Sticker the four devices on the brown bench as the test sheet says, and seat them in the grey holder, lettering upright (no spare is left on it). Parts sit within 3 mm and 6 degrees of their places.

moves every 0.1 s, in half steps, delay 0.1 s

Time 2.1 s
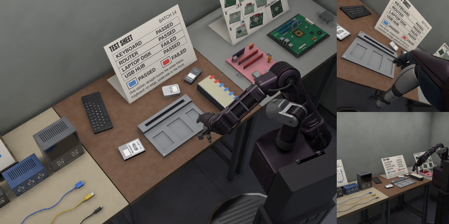C555 R525855475500600500462500592081t513490603i518589604m503590605r489590602l476588586e589784483

hold
Rt500499500i500502500
Rt500493497i500508496m500505498r500502499
Rt500486493i500515492m500511494r500508496l500504497
Rt499483489i500519487m500518488r500512493l499510493
Rt500485488m500513490r500518487l498515486
Ri500510492m500509493l498513488
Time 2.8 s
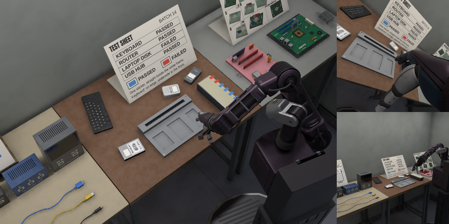C555 R525855475500600500462500592081t512475595i518604597m503603597r489599597l476592583e589784483

Ri500504495m500506495
Rm500504497r500504497
Rl500503497
R500494500l499503497
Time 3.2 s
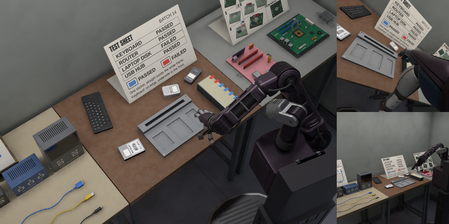C555 R525855475500600500462500592081t512469589i518609590m503610591r489611588l475601574e589784483

R500480500l499503496e500482500
R500462500l499503497e500464500
R500452500e500450500
R500456500e497452499
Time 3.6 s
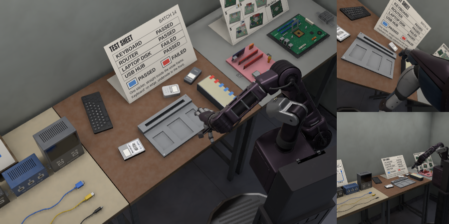C555 R525850475500600500462500592081t512469589i518610590m503611591r489611588l474604571e590779484

R500468500e497464499
hold
hold
hold
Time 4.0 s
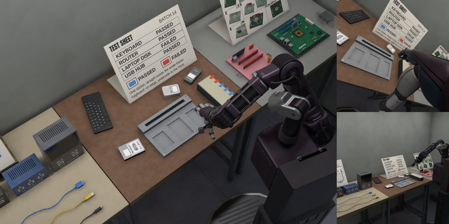C555 R525845475500600500462500592081t512469589i518610589m503611591r489611588l474605570e589774483

hold
hold
B501503500
B504513502
B509528504
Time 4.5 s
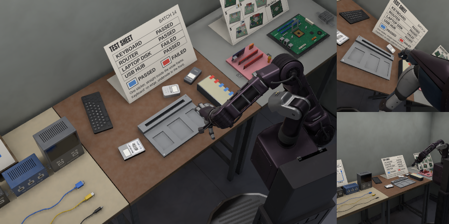C555 R525845475500600500462500592081t512469589i518610589m503611591r489611588l474605570e588774483

B512539506
B512541506
B509531505
hold
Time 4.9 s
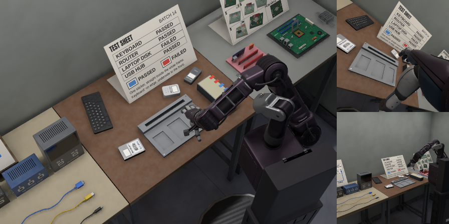C555 R507845472501600500460500592081t512469589i518610589m503611591r489611588l474605570e571774482

hold
hold
hold
hold
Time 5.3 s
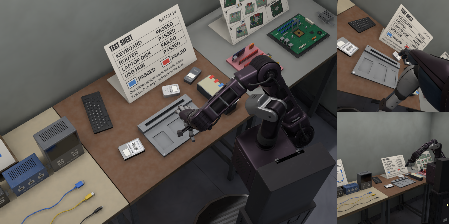C555 R507844472500600500460500592081t512469589i518610589m503611591r489611588l474605570e571774481

hold
hold
hold
R503508520500498500500t500503504i500493506m500493506r500492506l502495506
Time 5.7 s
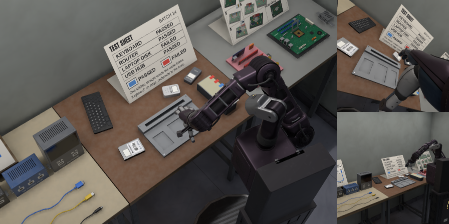C555 R506845472500600500460500592081t512469589i518610589m503611591r489611588l474605570e571774481

R503518544500494500500t500511509i500488509m500488509r500487509l502491510e506512547
R507530578500490500500t500511509m500487509r500487509l502491509e512528585
R511540600500486500500t500509506i500489508m500487508r500488508l501490509e518546615
R513546617500484500500t500505503i500490507m500488507r500489506l501489508e526562631
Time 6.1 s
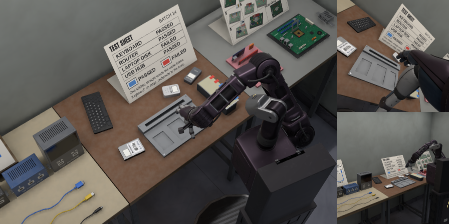C555 R507848481500600500456500590081t512478597i518599598m503599600r489599597l476597579e573779495

R512548621500484500500t500504501i500489506m500488504r500489504l500490507e535564619
R511550624500484500500t500505502i500485504m500488502r500488502l500491506e545550594
R513550623500484500500t500507503i500487502m500489500r500488501l500493504e552548577
R513548623503484501500t500507504i500493500m500494500r500494501l501494503e553556576
